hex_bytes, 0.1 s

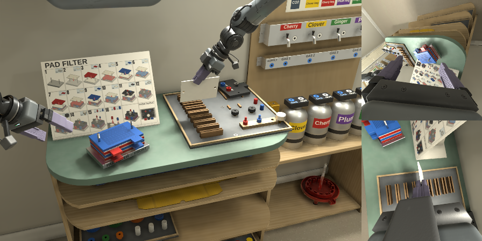R 56 549 1230, -59 80 4, -27 -24 93, 2. L -347 491 779, 49 73 47, -87 43 25, 94. Base. Camera 735, -1 51 86, 100 1 0

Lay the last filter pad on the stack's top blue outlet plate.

8477C97B473E80477AFFF800800800800800800000800800800
